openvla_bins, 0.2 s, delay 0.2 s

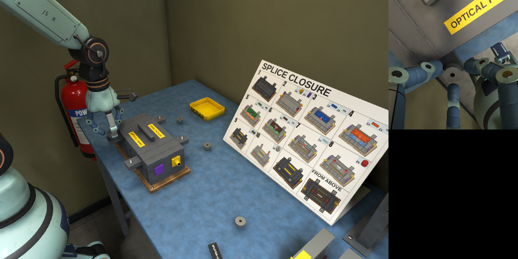R -258 3 782, 2 80 60, -46 54 -71, 34, tips 0 -25 147, 22 12 146, -21 13 146. Base. Camera 581, -2 -80 -60

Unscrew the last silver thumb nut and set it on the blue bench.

128 129 129 128 128 128 44 128 130 128 126 127 128 129 127 128 128 128 128
